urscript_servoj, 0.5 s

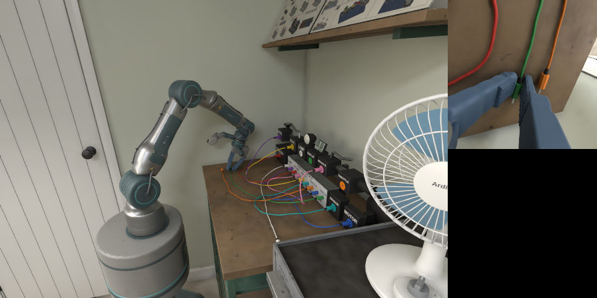R joints -31 32 97 16 68 -59, 426 313 12, -37 8 -93, -92 14 38, 11. Torso joints 59. Base. Camera 268 -860 568, 11 93 -35, 99 -14 -7
servoj([-0.5403, 0.5605, 1.6901, 0.2852, 1.1873, -1.0225])
rq_move(224)
set_torso([0.059])
set_base([0.000, 0.000, 0.0000])

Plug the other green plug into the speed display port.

servoj([-0.5109, 0.4664, 1.6475, 0.2832, 1.3014, -0.9412])
rq_move(232)
